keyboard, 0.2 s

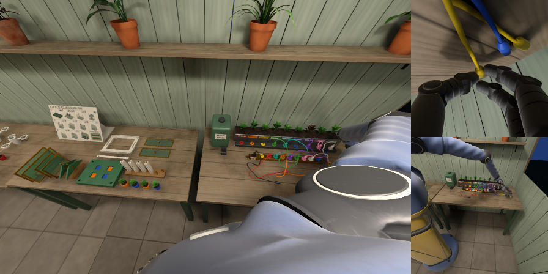R 1095 852 405, 63 62 -47, 75 -33 58, 0, tips 0 -12 175, 15 16 178, -15 4 175. Base. Camera 1734, 0 75 66, 100 1 0

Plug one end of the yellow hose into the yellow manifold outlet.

> a1 r1 s1
